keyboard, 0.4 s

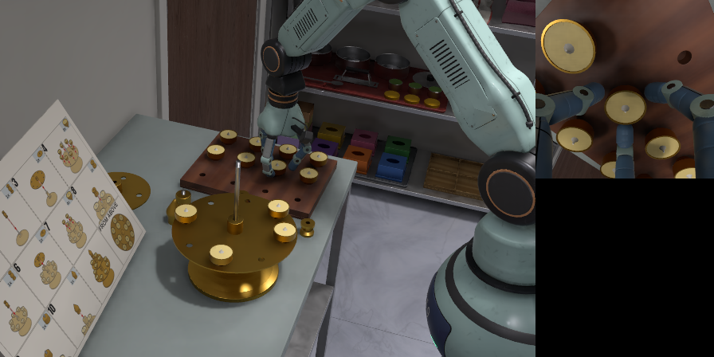R 73 857 1293, 0 100 0, -100 0 -4, 45, tips 0 -30 146, 26 15 147, -27 16 146. Base. Camera 901, 3 57 82, 100 -6 0

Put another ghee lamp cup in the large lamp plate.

> a1 f2 s1 x13 thumb 0 5 0 index -5 -4 0 middle 3 -2 0
